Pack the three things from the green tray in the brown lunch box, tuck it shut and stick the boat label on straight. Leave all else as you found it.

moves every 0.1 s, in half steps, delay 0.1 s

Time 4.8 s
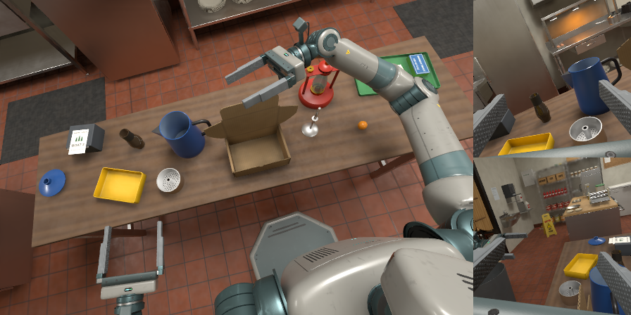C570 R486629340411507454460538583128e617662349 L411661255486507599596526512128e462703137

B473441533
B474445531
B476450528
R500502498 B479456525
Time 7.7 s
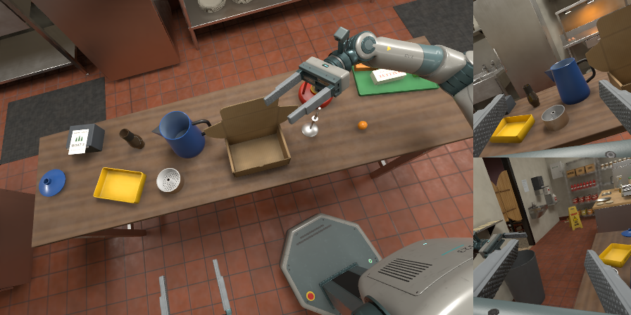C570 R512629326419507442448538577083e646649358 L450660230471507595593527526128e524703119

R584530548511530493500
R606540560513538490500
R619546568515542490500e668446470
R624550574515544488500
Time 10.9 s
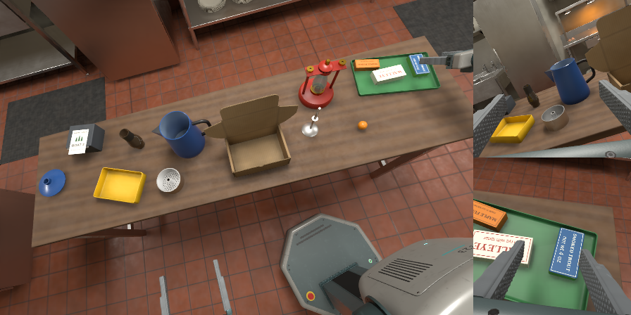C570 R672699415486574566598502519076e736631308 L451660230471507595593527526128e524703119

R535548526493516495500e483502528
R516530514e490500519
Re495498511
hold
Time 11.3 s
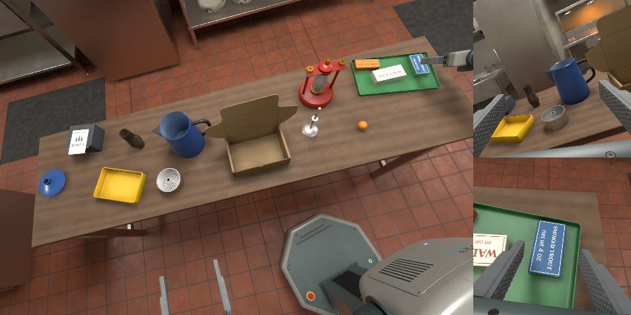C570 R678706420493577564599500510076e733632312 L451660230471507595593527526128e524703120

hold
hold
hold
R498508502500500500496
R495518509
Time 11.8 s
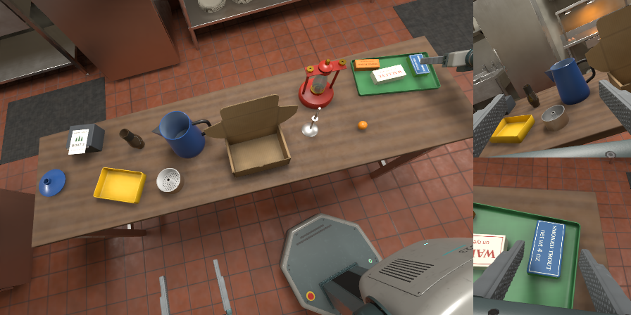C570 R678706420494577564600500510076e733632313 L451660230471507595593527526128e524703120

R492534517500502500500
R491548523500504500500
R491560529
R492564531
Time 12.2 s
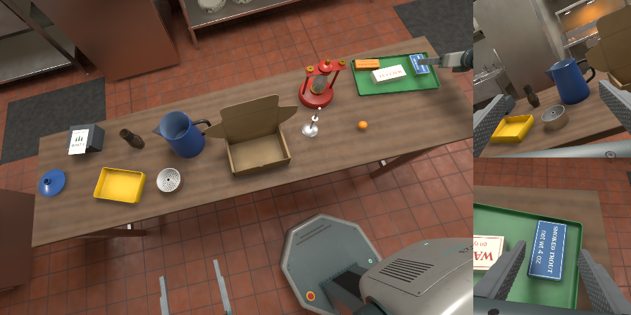C570 R678709422494577564600500509072e731633316 L451660229471507595593527526128e524703120

R495562529
R497554527
R498540518
R497528512
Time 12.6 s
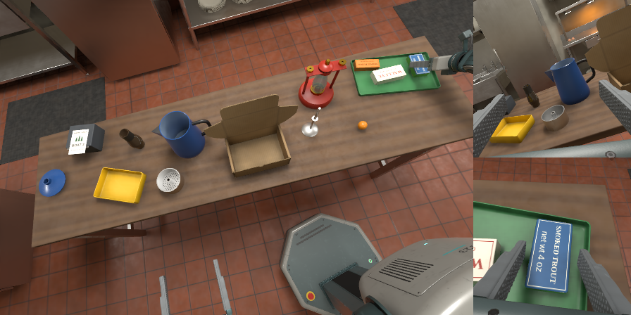C570 R676720427495577564600500508072e726636321 L451660230471507595593527526128e524703120

hold
hold
hold
hold
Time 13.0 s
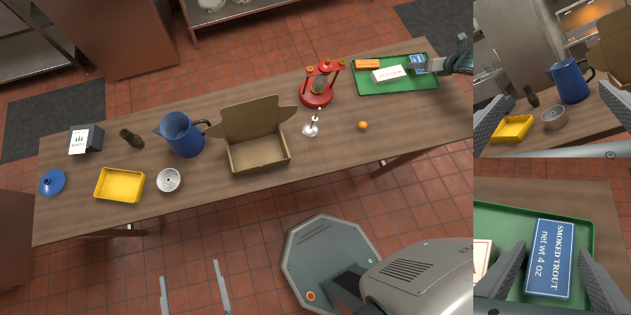C570 R676724429495577564600500508072e725637323 L451660230471507595593527526128e524703120

hold
hold
R498500500
hold
hold
R500500500500500500497
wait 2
R500502498500500500497
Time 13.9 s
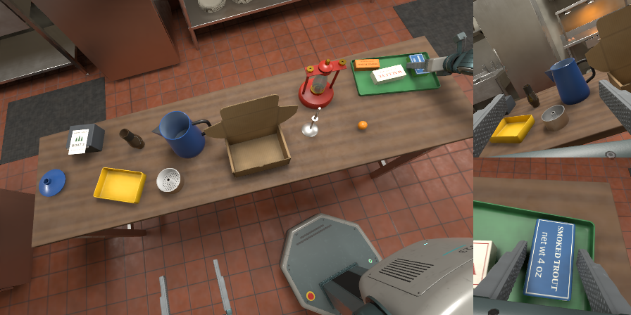C570 R676723429495577564600500508069e724637323 L451660230471507595593527526128e524703120

hold
R500502498500500500497
hold
R500500498502500500497
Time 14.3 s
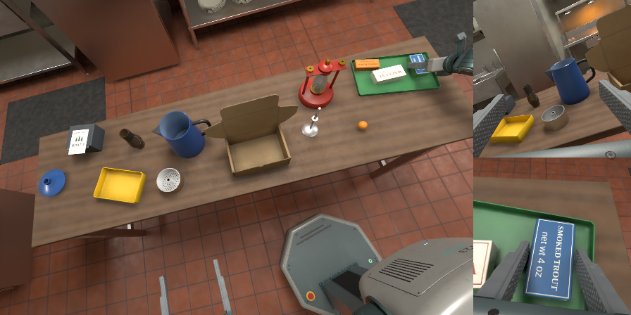C570 R676724429495577564600500508063e724637323 L451660230471507595593527526128e524703120

hold
R500500498500500500497
hold
R500500500500500500497
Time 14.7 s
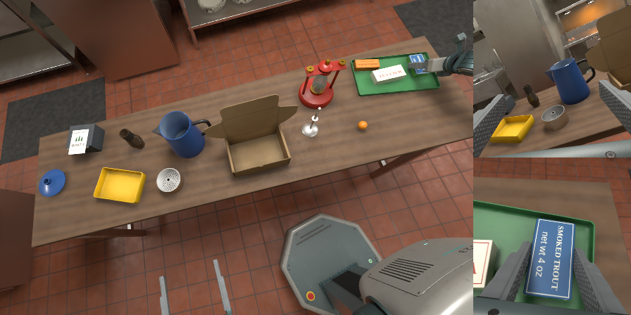C570 R676724429495577564600500508058e725637323 L451660230471507595593527526128e524703120

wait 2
R500496500
R500484498
R498464496498500500500
R493438489496498498500
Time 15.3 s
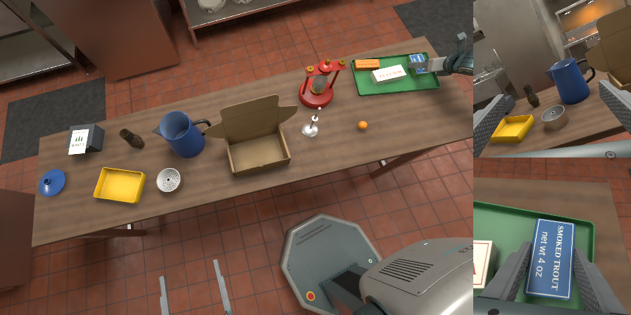C570 R676723429495577564600500508058e725637323 L451660230471507595593527526128e524703120

R477422475490496499500
R456414451483492496500
R435420429477490497500
R421430411475488495500
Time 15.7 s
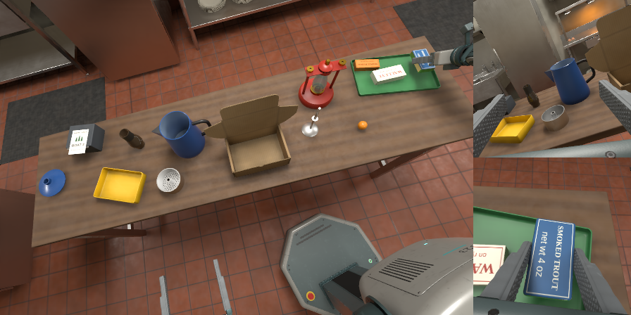C570 R673712426494580560600500510058e727634321 L451660230471507595593527526128e524703120

R412442400473488495500e493480511
R405452394475488495500e486484518
R401458395477490495500e481484524
R399464393479490494500e475486531
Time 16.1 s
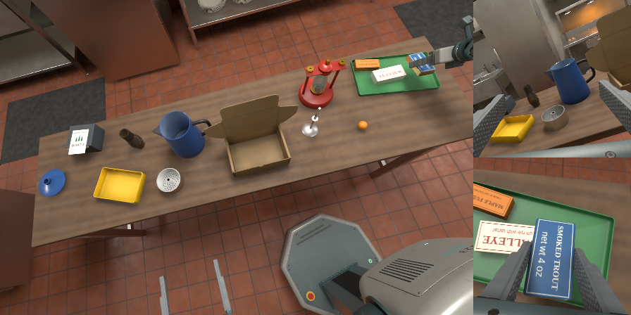C570 R660702411493587549599499516058e726631322 L451660230471507595593527526128e524703120

R397466393479490496500
R397468393481492496500
R397470395483492496500
R395474396485492496500
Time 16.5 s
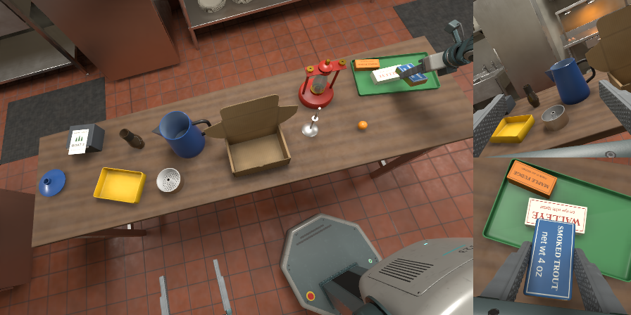C570 R643696395493592538598499522058e722629327 L451660230471507595593527526128e524703120

R391474398488492497500e438486554
R391476400490494497500e426482559
R390478402492494499500e421478560
R390480404492494499500
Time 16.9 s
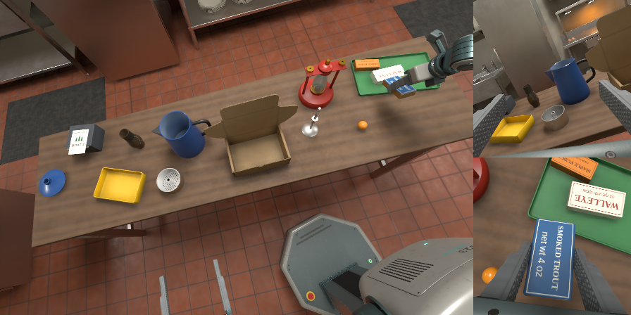C570 R626691379493595532597498526058e713628335 L451660230471507595593527526128e524703120

R388480407
R385480411496496498500
R383480413
R381482415500496500500e368480560
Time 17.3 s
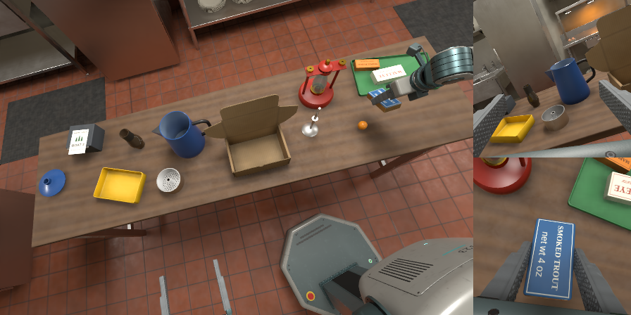C570 R608688364493596528596499528058e697625345 L451660230471507595593527526128e524703120

R379484418e359476553
R378486422502498502500e350474546
R376488426504498502500
R373488431506500503500
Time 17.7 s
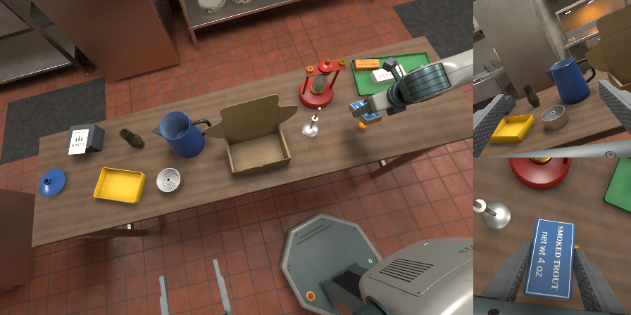C570 R589685351493596529596498530058e675621355 L451660230471507595593527526128e524703120

R371490435509500505500
R370494439511500505500e330488508
R366496443513500505500e333486500
R365500450513502505500e329488486
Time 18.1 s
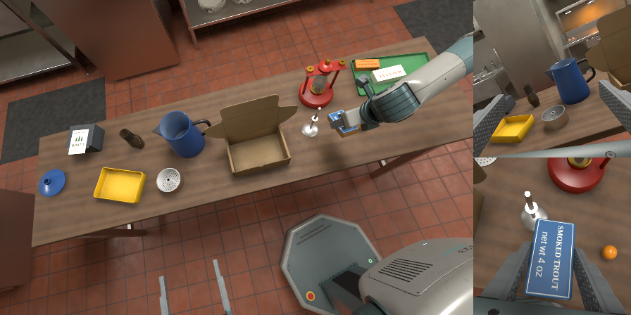C570 R568683341492594533596498529058e648619359 L450660230471507595593527526128e524703120

R362502456515502506500e336492477
R361504464517502506500
R360508472519502508500
R359514483521504508500
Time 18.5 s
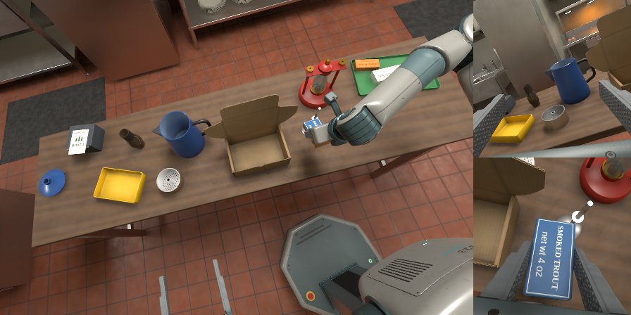C570 R546683334490591540596498528058e621618356 L450661230471507595593527527128e524703120

R360522492523504509500
R364532504525504509500
R375542513525504509500
R392554521523504509500e408532451
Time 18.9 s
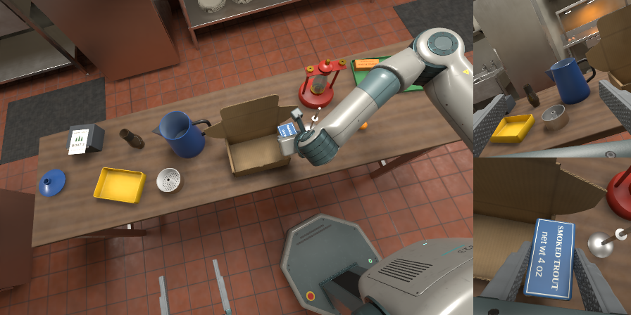C570 R523686333488585551597498526058e598620349 L450661230471507595593526527128e524703120

R420556522521504510500
R452550518515502508500
R477538511
R493522507504500503500
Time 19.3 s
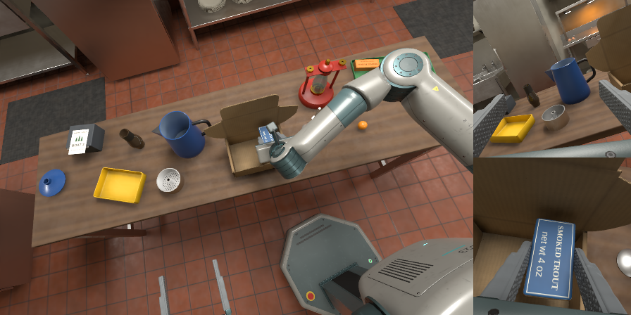C570 R507695335486578561597499523058e585625342 L450661230471507595593527526128e525703120

hold
hold
hold
hold
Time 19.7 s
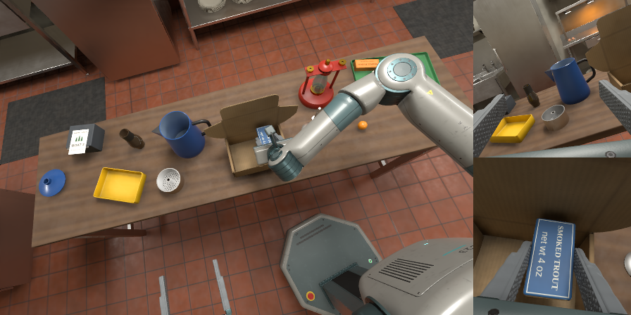C570 R506697336485577562597500523058e584627341 L450661230471507595593526526128e525703120

hold
R504500500
R506500499
hold
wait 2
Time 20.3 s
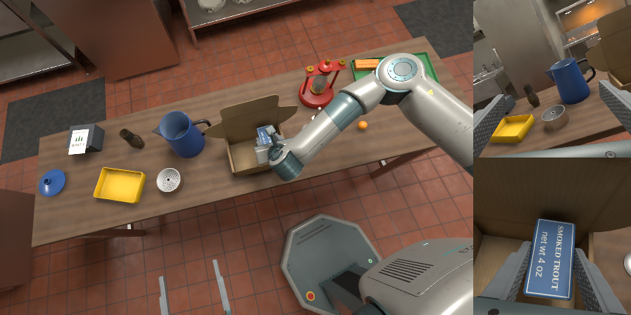C570 R506698337485577562597500523058e585627341 L450661230471507595593526526128e525703120

hold
R504508500
R504518500
R504538498
R502554498
R502572498
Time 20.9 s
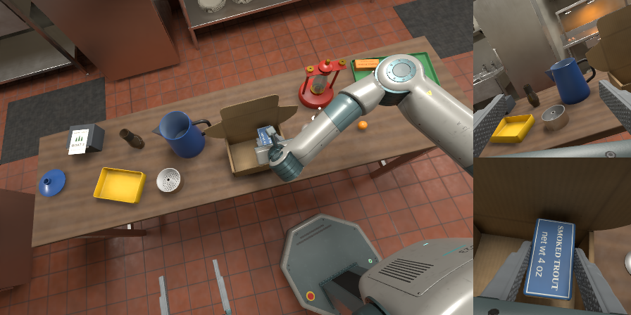C570 R507700337485577562597500523058e585629341 L450661230471507595593526526128e525703120

R502582498
R504582500
R504578498e493546491
R502568500e495538493
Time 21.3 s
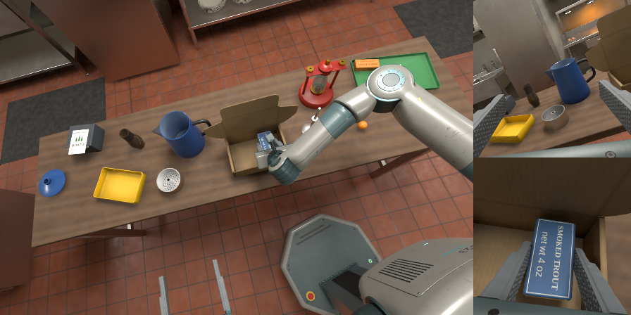C570 R507712336486577562597500523058e584637340 L450661230471507595593526526128e525703120

R502556500e495532493
R502540500e497526494
R504528498e498516496
hold
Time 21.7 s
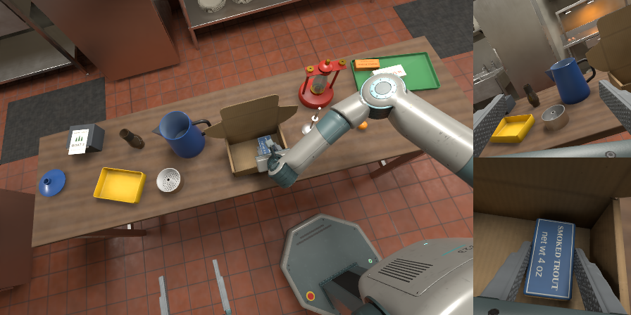C570 R507722337485577562597500523058e583643339 L450661230471507595593526526128e524703120

hold
hold
R502500500
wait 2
R502500500500500500514
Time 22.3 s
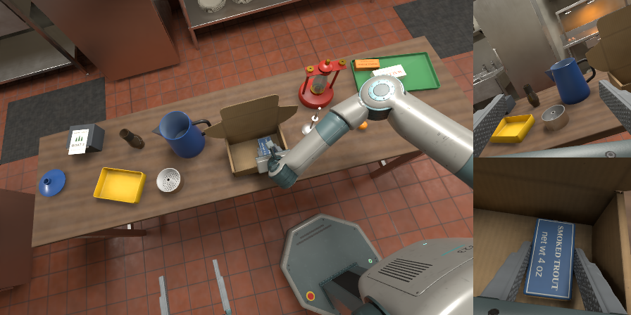C570 R507724336485577562597500523058e583644339 L450660230471507595593526526128e524703120

hold
hold
hold
R502494498
R503480494
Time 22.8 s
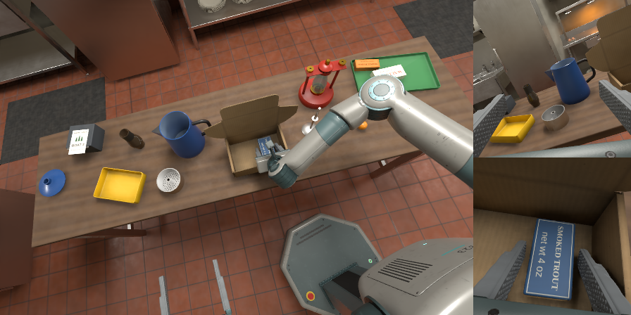C570 R507724336485577562597500523072e583644339 L450661230471507595593526526128e524703120

R505452489
R506420483
R510392479
R516374478
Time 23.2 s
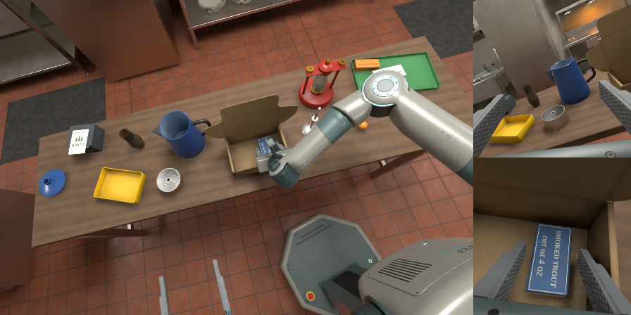C570 R507715335485577562597500523072e583640340 L450661230471507595593527526128e524703120

R537376486498500500500e524416519
R566390498494500499500
R596412515492502499500
R618432530492504499500e603430552
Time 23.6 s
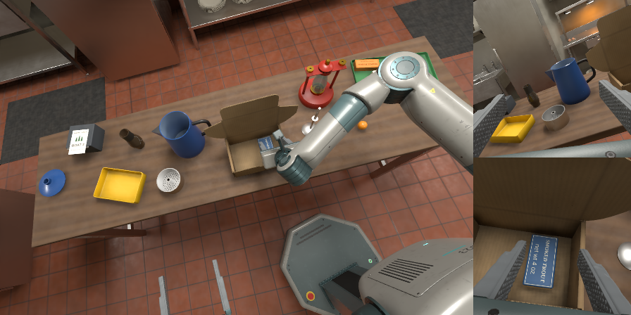C570 R511698333485577562597501523072e586628343 L450660229471507595593527526128e524703120

R631446539492506499500e615420549
R634450544492510497500e622426546
R636452546492512497500e628442541
R637452550492516497500e635456538
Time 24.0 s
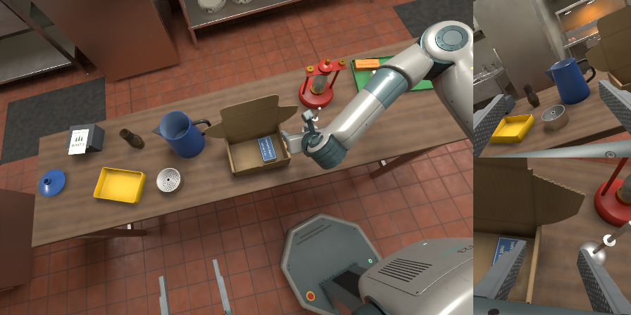C570 R533686339487580558598501520072e604616351 L450660229471507595593526526128e524703120

R635452554494518499500e639462532
R634448559494522499500e638462522
R630446561496524498500
R629446565496526498500
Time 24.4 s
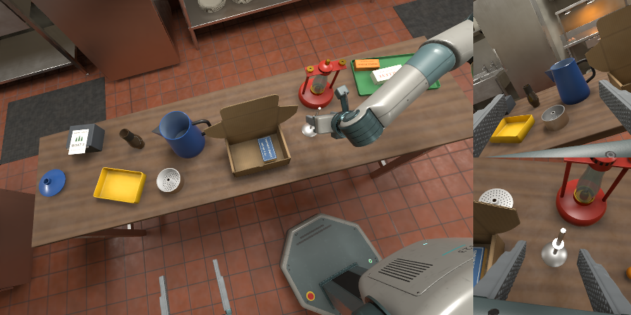C570 R554678348493583556599502510072e626610356 L450660230471507595593527526128e524703120

R625446570496528498500
R622446576498532500500e628474495
R621450582500534500500e619460484
R617456589500538500500e610452477
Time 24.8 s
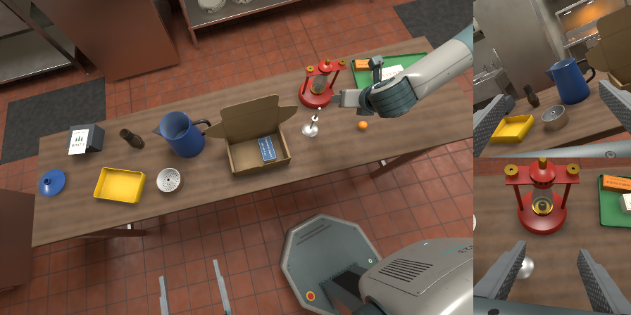C570 R574669359501584554600502495072e648605357 L450660230471507595593527526128e524703120

R614466595500540498500e598466478
R609478602500542498500e584488482
R605496606502544498500e569508488
R602512609504548498500
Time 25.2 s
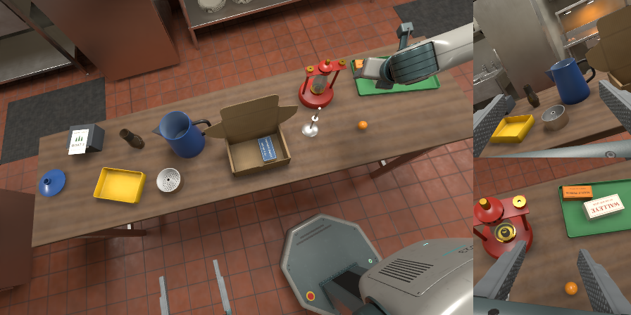C570 R592664375514584552596501473072e665600353 L451660229471507595593527526128e524703120

R597530605504550498500
R590546600506552497500
R582560593506552497500
R576570584505550495500e495540511
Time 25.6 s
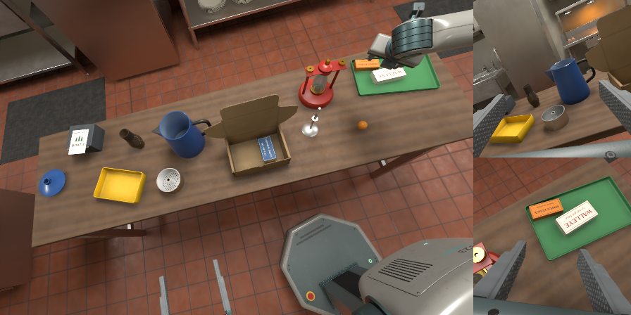C570 R608668392529583547585501448072e672604353 L451660230471507595593527526128e524703120

R569574576505550495500e487538512
R566578567505550495500
R562578561505550495500
R561580555505550495500
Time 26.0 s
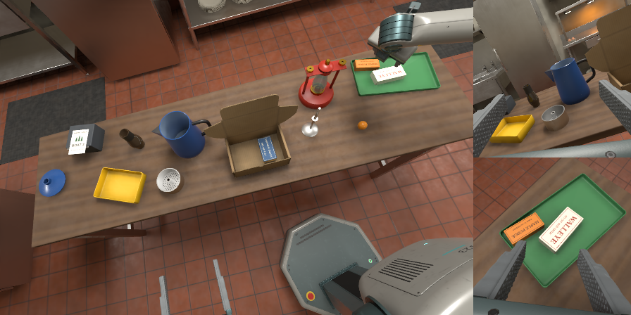C570 R619680404543581539567500426072e671611355 L451660230471507595593527526128e524703120

R556580548505550493500
R555580542505550493500
R553580536505550493500
R550580530503548494500
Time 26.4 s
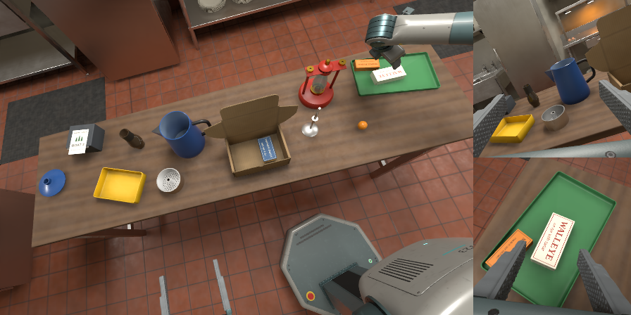C570 R628693412555579526543500410072e666619357 L450660230471507595593527526128e524703120

R545572521503542494500
R534560514502530496500
R523540507502518498500
R512522503
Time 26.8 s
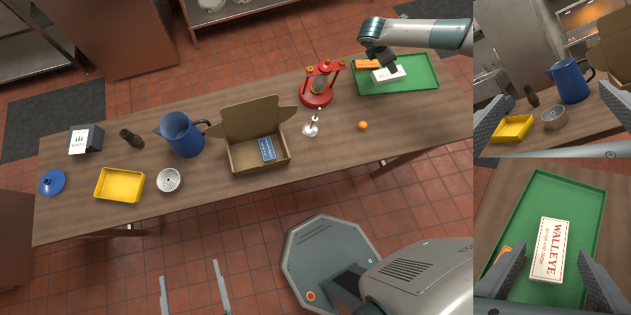C570 R635704416562577514522499402072e659627358 L450660230471507595593527526128e524703120

hold
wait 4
R500500498
hold
hold
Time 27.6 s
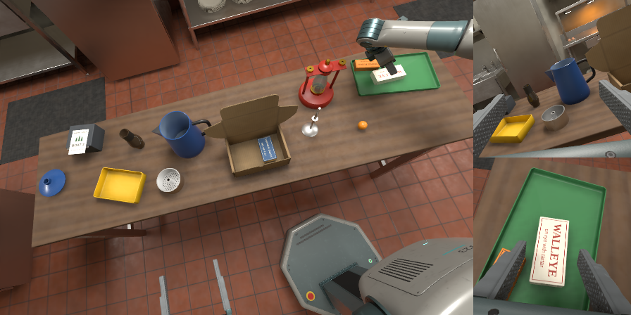C570 R636706416563577513520500402072e658629359 L450660230471507595593527526128e524703120

R502508498
R508518499
R516536500
R527552503
R531562504e506522499
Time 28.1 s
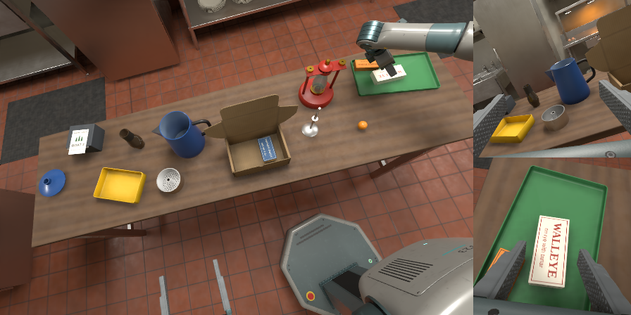C570 R637709416563577513520500402072e659630359 L450660230471507595593527526128e524703120

R533566504e506528499
R531562504
R527556503
R521542504
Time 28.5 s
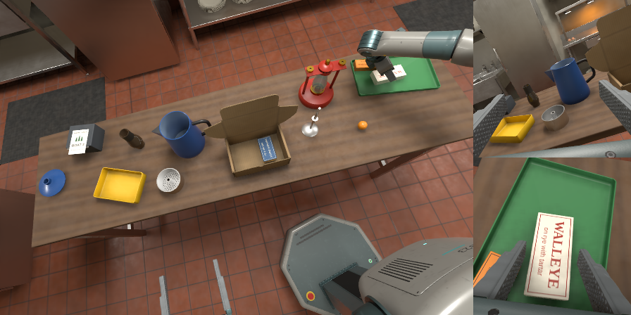C570 R642719417563577513520500402072e660635358 L450660230471507595593527526128e524703120

R514530502
R508516501
hold
hold
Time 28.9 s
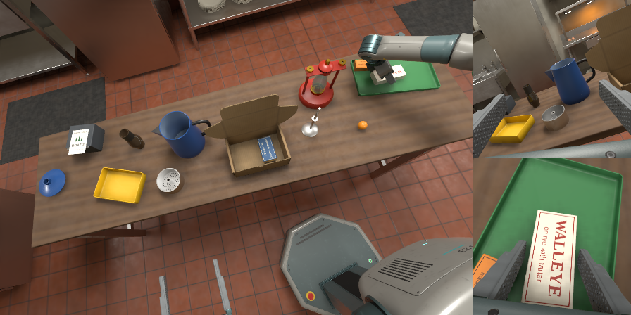C570 R644724418563577513520500402072e660638358 L451660230471507595593527526128e524703120

hold
R502500498500500500497
hold
R502500498500500500497
hold
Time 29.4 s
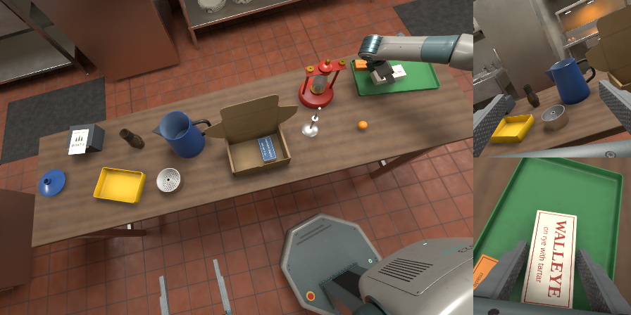C570 R644724418563577513520500402069e661638358 L450660230471507595593527526128e524703120

R500502500500500500497
hold
R500502498500500500497
hold
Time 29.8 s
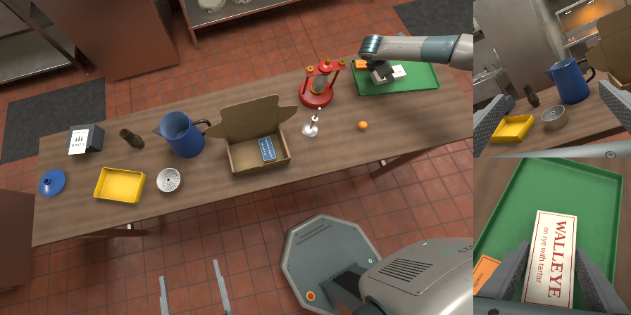C570 R644724418563577512520500402063e660638358 L451660230471507595593527526128e524703120

R502500498502500500497
hold
R502500500500500500497
hold
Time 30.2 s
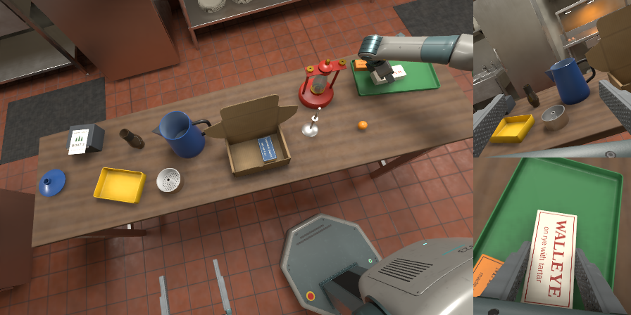C570 R644724418563577513520500402058e661638358 L450660230471507595593527526128e524703120

R500498498
R500490498
R500474496
R495450491500496504500
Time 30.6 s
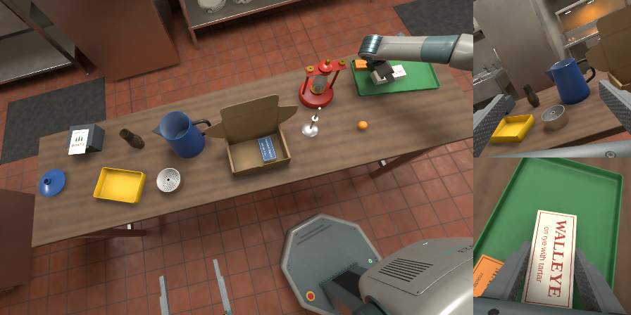C570 R645724418563577512520500402057e661638358 L451660230471507595593527526128e524703120

R485430480499490508500
R467420458496482519500
R448422432493474525500
R431432408489470529500
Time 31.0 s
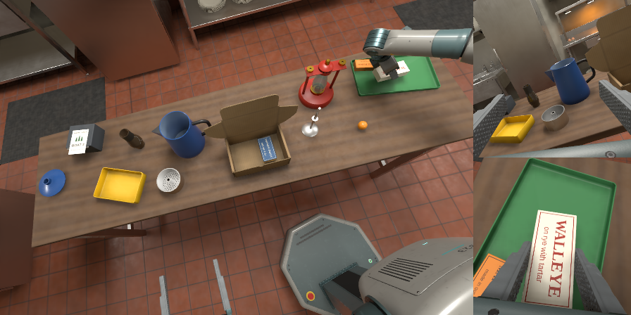C570 R643716416560578514523500403057e666632357 L451660230471507595593527526128e524703120

R421442395488468532500e568456480
R414450387487466530500e548464484
R412454384485466528500e533470488
R408456384485466524500e521472491
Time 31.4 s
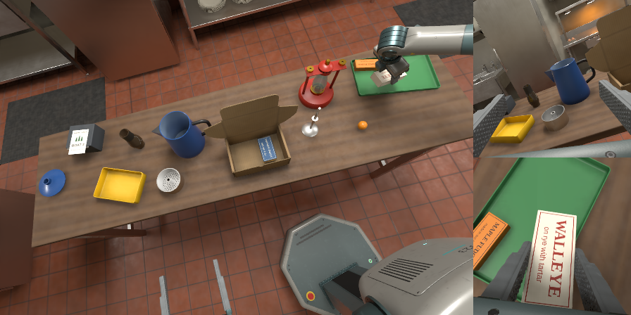C570 R630704400542589520541501409057e678625354 L451660230471507595593527526128e524703120

R406458384484466522500
R404458387486466518500
R402460387486466516500
R400460387488466514500
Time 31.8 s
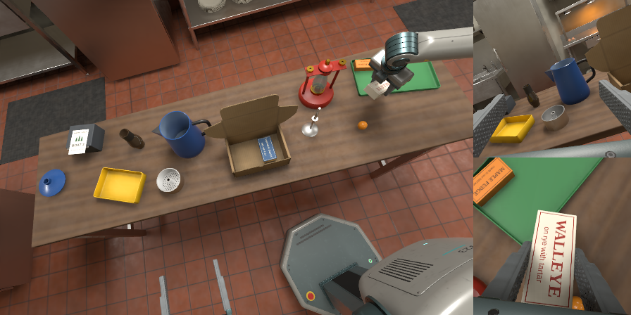C570 R615697382526594520558501418057e680621353 L451660230471507595593527526128e524703120

R398460389487466512500e445474513
R394462392489466509500
R393462394491466507500
R391464398493466505500
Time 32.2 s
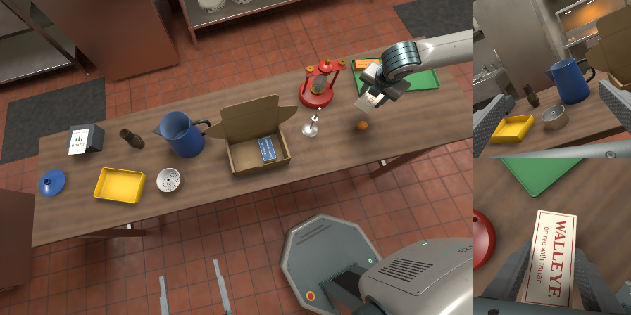C570 R599690365517597518572501431057e672617355 L451660230471507595593527526128e524703119

R390464402495466505500
R388468405496466502500e382468510
R384468409498466500500
R381470413500468500500
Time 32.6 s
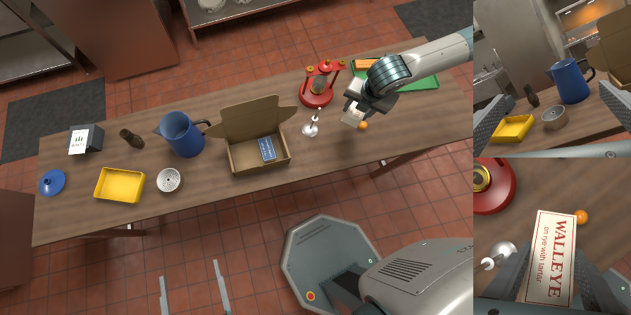C570 R581684350511598518584501446057e656613358 L450660230471507595593527526128e524703119

R378474420502468500500
R374476426506468499500
R373480431508468497500
R368484437510468497500
